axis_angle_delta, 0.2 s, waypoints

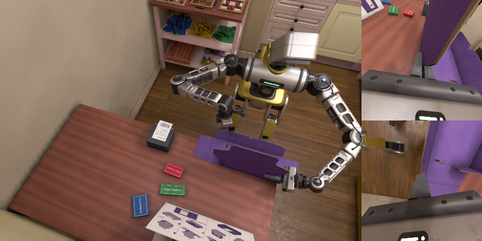R 341 -162 965, 0 13 -99, 91 41 6, 0. L 514 91 930, -1 -95 -31, -100 0 2, 3. Base. Camera 985 -155 2059, -48 -19 -86, -33 94 -3

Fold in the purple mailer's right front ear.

right position: -1.7 -0.7 -0.6; rotation: 0.23 0.40 -0.89 13.5
left position: 0.0 -0.1 -0.1; rotation: 0.25 -0.89 -0.39 0.2; gripper: 0.0
base: 0.0 0.0 0.0
